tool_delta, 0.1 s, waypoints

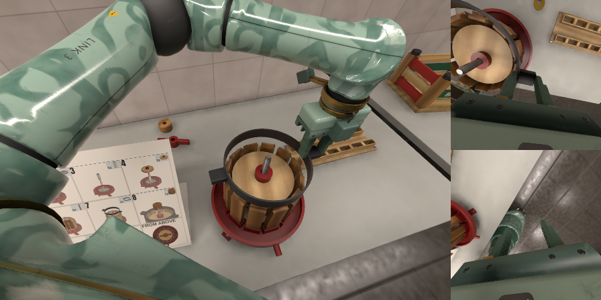R 435 329 75, 0 100 0, 90 0 -44, 60. L 191 346 272, -1 100 0, 96 1 28, 36. Base. Head 25 52. Camera 1434, 0 79 62, 100 0 0

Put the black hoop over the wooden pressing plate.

R500499500498500501500 L499500507501500499464 B500500500 E499500
